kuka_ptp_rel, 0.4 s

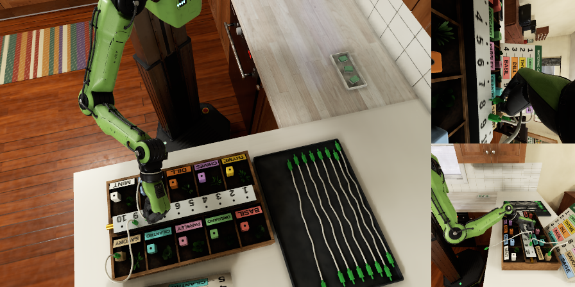R joints 3 43 101 -67 -4, 497 -514 1056, -2 -71 -70, 100 0 -3, 1, tips 15 35 124, 16 57 125, 7 45 63, -10 43 56. Torso joints 876. Base. Camera 774 -460 1934, -33 28 -90, 68 73 -2

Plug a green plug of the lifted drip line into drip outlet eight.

PTP_REL {A1 -0.72, A2 -0.02, A3 -0.29, A4 1.49, A5 1.09}
GRIP(0.6)
